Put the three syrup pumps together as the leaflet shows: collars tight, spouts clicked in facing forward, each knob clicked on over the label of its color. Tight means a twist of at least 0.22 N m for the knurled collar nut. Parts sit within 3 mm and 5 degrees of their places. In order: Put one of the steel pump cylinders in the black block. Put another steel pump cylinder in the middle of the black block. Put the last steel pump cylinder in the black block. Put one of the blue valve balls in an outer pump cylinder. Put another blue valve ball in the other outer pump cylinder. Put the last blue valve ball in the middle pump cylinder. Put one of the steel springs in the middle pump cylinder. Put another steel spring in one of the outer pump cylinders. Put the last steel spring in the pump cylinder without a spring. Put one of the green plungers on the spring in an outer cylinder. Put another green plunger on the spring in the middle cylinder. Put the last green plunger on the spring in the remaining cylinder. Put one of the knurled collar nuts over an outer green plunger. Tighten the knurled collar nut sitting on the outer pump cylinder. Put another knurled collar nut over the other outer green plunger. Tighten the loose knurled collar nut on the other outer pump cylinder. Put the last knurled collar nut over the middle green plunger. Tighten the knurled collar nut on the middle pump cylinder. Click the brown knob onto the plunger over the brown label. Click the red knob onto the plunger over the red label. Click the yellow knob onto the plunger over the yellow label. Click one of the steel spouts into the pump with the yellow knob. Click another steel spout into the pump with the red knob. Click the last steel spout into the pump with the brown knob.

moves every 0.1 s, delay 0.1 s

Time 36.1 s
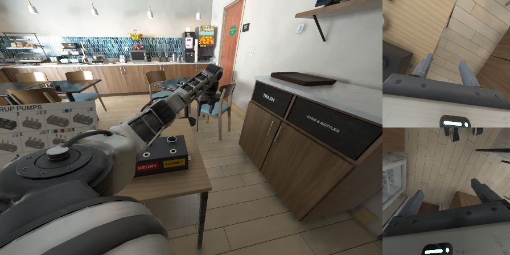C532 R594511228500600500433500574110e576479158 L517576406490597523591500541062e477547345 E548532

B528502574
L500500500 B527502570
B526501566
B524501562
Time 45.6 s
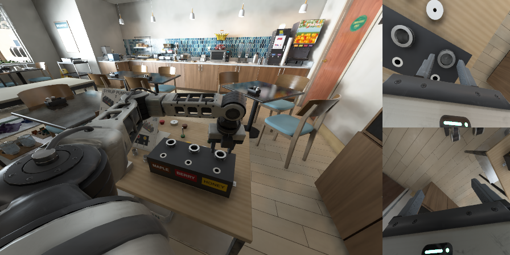C532 R594511228500600500433500574110e579479161 L528585345501597525600500493052e457539347 E548532

L449489508498485500500
L439493509497481500500
L434497509497479500500
L433500509497479500500
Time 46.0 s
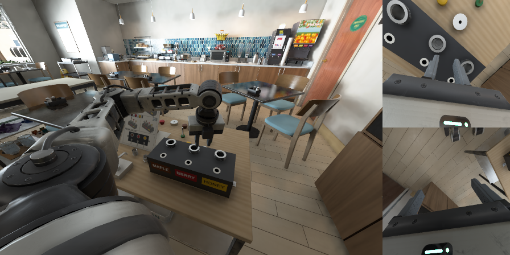C532 R594510228500600500433500574110e579479161 L511580348498597523599500511033e438537342 E548532

L433502510497479500500
L433503510497479499500
L433504510497479499500
L433505509497479499500e459495453
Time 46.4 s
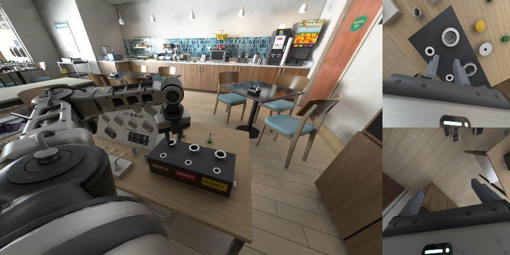C532 R594510228500600500433500574110e579479161 L483580352492598517591500541033e413533326 E548532

L433506509497480499500e467499454
L434508509498480498500
L434508510498479498500
L434508510498479499500
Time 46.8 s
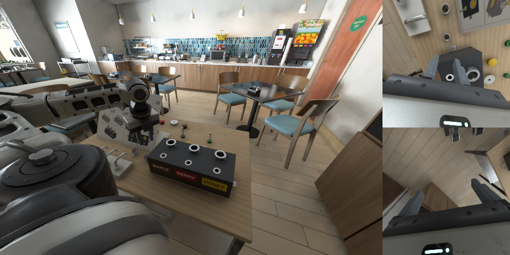C532 R594511228500600500433500574110e579479161 L450583356491599510572500570033e398532306 E548532

L435509510499479499500
L435510510499480498500e492503477
L435511510499480498500
L435512510499479498500
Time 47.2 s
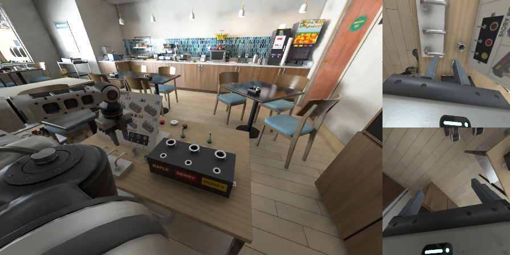C532 R594511228500600500433500574110e579479161 L425587360491600505550500587033e393531294 E548532

L435512510499479498500
L436513510500480498500
L436514512500480498500
L439515512500480498500
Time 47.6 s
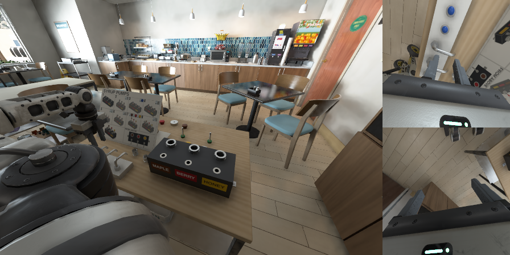C532 R594511228500600500433500574110e579479161 L394592364495600501518500598033e393532292 E548532

L443516511500482498500
L451516509501485498500
L461516508501487499500
L474515507501491500500
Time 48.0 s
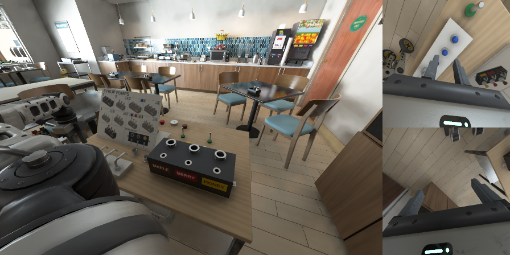C532 R594511228500600500433500574110e579479161 L369599368500600499491501600033e397535302 E548532

L487513505500496500500
L496509503
L500504502500500501500
hold
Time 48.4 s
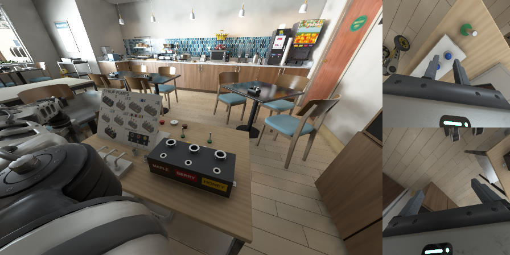C532 R594511228500600500433500574110e579479161 L361605369501600499483501598033e401539311 E548532

L500499501
hold
hold
L499506502
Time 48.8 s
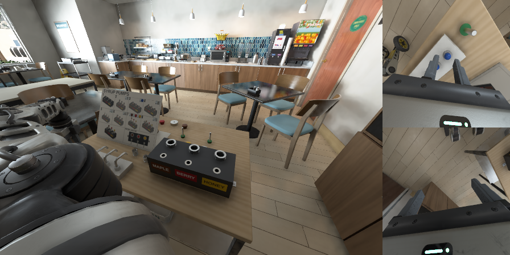C532 R594511228500600500433500574110e579479161 L361605370500600500482500598033e401539311 E548532

L498512503
L499513503
L500511501
L500507500
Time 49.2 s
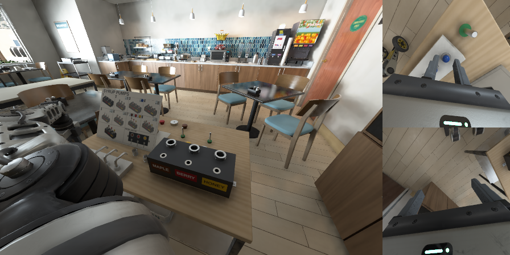C532 R594511228500600500433500574110e579479161 L361609371500600500482500598033e403542313 E548532

L500504500
hold
L500501500
L500500500500500500466
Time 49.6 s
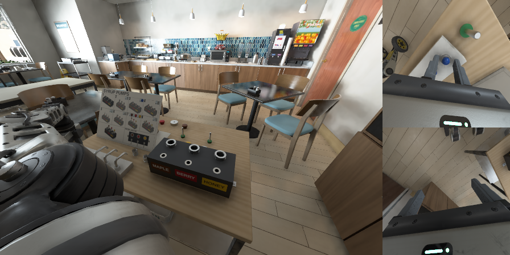C532 R594511228500600500433500574110e579479161 L361611371500600500482500598033e403543314 E548532

L500500500
hold
hold
hold
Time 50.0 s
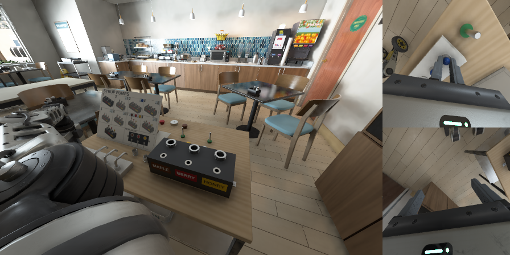C532 R594511228500600500433500574110e579479161 L361611371500600500482500598016e403543314 E548532

hold
L503493500500499500500
L508485500500498500500
L518479499500496500500
L530476498500494500500
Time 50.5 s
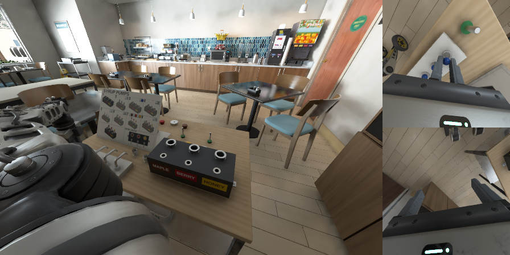C532 R594511228500600500433500574110e579479161 L362608371500600500481500598016e402541311 E548532

L540476497500493500500
L547478497500492499500
L550482497500490499500
L552485497500490499500e495497488
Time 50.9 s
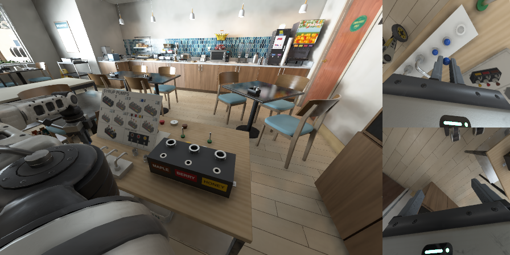C532 R594511228500600500433500574110e579479161 L378598370499600500471500596016e396534300 E548532

L552487497500490499500
L553488497499490499500
L553489496499490499500
L553490497499490499500
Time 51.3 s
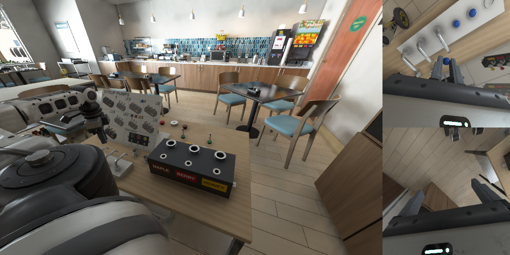C532 R594512228500600500433500574110e579479161 L403592368499600500455500590016e394533296 E548532

L553491497500490499500
L554491497500490499500
L553492497500490500500e507504517
L553493497499490500500e510504522
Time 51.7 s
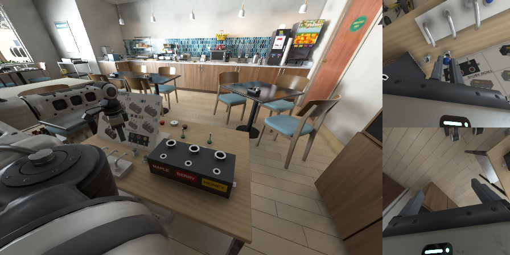C532 R594512228500600500433500574110e579479161 L426588367500600500443500582016e396532300 E548532

L553493497499489499500
L553494497500489499500
L553495497500490500500
L553495497500490500500
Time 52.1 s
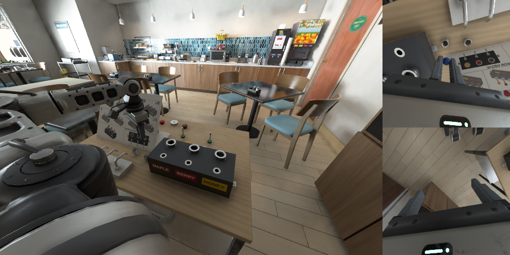C532 R594511228500600500433500574110e579479161 L446584366500600500432500573016e400532310 E548532

L551496497500490500500
L548498497500490499500
L541500498500492499500
L533502498500494500500
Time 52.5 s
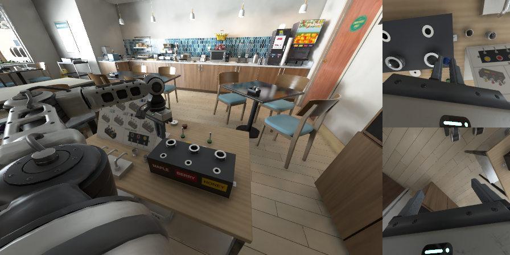C532 R594511228500600500433500574110e579479161 L470583364500600500421500561016e409533322 E548532

L521504499500496500500
L510506499
L503505500
L501502500
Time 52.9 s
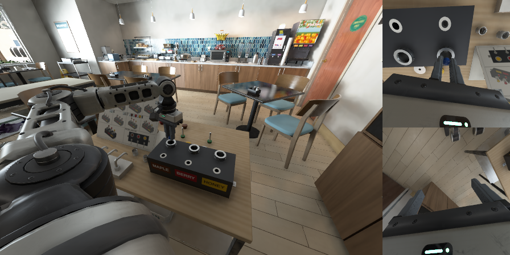C532 R594511228500600500433500574110e579479161 L478585364500600500418500557016e415534328 E548532

hold
hold
L500505500500499500500
L500509499
L500510499500500500500
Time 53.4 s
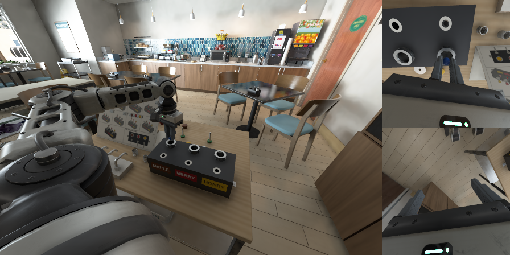C532 R594511228500600500433500574110e579479161 L478586364500600500418500557016e415534328 E548532

L500508500
hold
hold
hold
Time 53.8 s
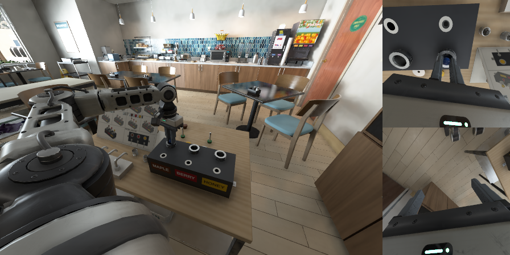C532 R594511228500600500433500574110e579479161 L478589364500600500418500557016e415534328 E548532

L500500500500500500510
hold
hold
hold
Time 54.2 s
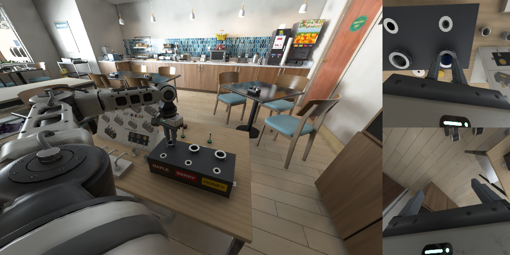C532 R594511228500600500433500574110e579479161 L478589364500600500418500557026e415534328 E548532

L496497500
L491492500
L481489500500500500508
L468490501
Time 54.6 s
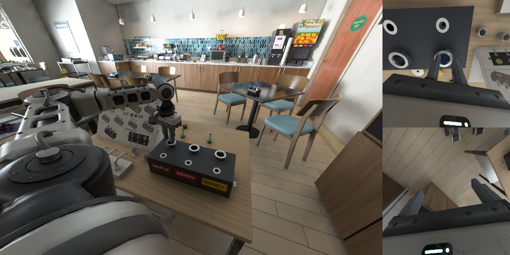C532 R594511228500600500433500574110e579479161 L476587364500600500418500557026e414534327 E548532

L457492501e476497474
L450494501e475500470
L447497502e477498468
L446499502e480497469
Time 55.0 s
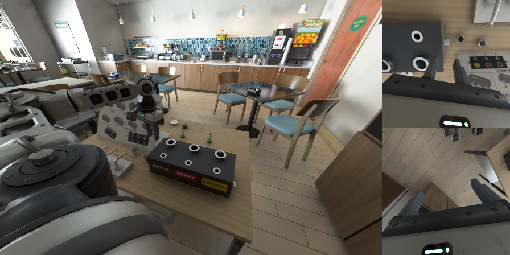C532 R594511228500600500433500574110e579479161 L459584364500600500418500557034e405533316 E548532

L446500502
L447501502
L446503501
L446504501
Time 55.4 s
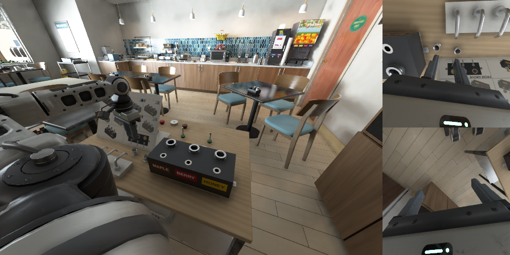C532 R594510228500600500433500574110e579479161 L433584365500600500418501557034e397531304 E548532

L447505502
L447506502e495504487
L447507502
L447509502
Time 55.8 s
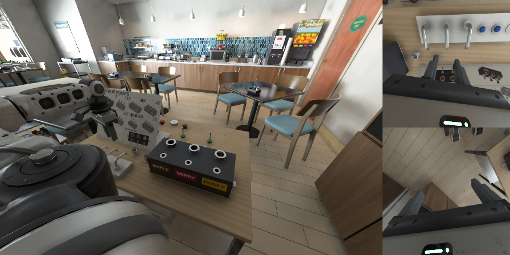C532 R594511228500600500433500574110e579479161 L410586366500600499418501557034e394531296 E548532

L447511502
L448513501
L451516501
L454520502
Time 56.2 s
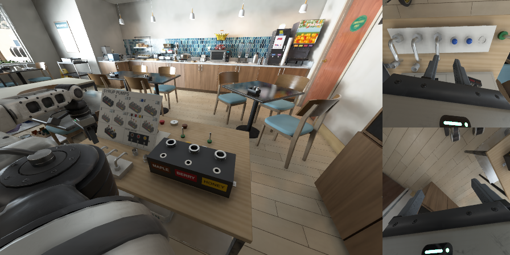C532 R594511228500600500433500574110e579479161 L387591366500600499418501557034e394532294 E548532

L462524503
L472525502
L484522502
L493517501
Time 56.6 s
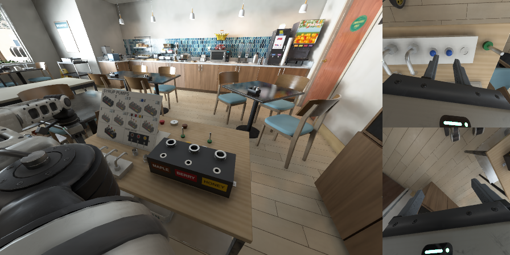C532 R594511228500600500433500574110e579479161 L372601366500600499418501557034e395535299 E548532

L498511501
hold
hold
L501500500
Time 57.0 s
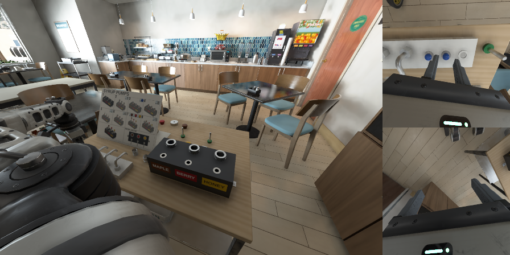C532 R594511228500600500433500574110e579479161 L371605367500600500418500557034e396537300 E548532

hold
L500503499
L500508499
L500512499
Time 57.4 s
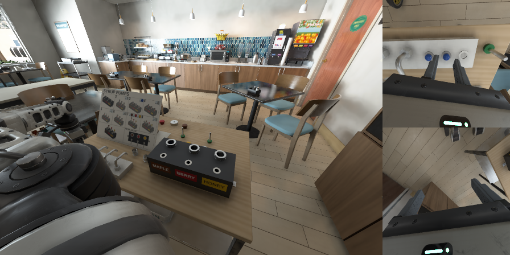C532 R594511228500600500433500574110e579479161 L371606366500600500418500557034e396537300 E548532

L500512500
L500510500
L500506500
L500503500
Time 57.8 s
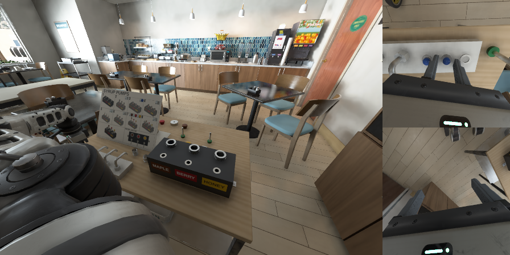C532 R594511228500600500433500574110e579479161 L371611366500600500418500557034e396539300 E548532

hold
hold
L500500500500500500466
hold
hold
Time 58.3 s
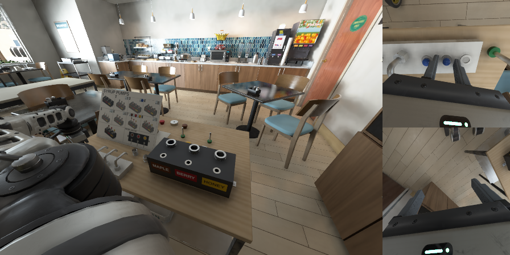C532 R594511228500600500433500574110e579479161 L371611366500600500418500557026e396539301 E548532

hold
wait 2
L500491500
L501482500
L507476498
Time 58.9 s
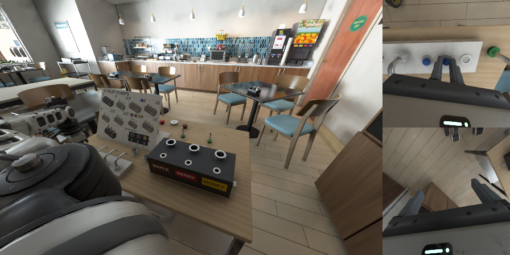C532 R594511228500600500433500574110e579479161 L371611366500600500418500557016e396539300 E548532

L516473497
L531472496
L545473494
L555476492e496492486
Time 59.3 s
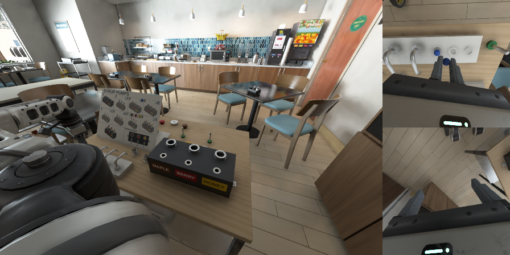C532 R594511228500600500433500574110e579479161 L379599365500600500418500557016e394534295 E548532

L560478492e497497489
L563480492
L564482492
L565486491
